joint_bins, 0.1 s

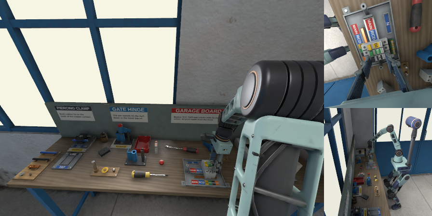R joints 18 19 -4 115 2 46 -110, 425 -157 946, 0 0 -100, 100 -6 0, 44. Torso joints 339. Base. Camera 11 133 1505, 89 -2 -46, -2 -100 0

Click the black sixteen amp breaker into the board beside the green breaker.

128 128 128 128 128 128 128 61 128 128 128 128
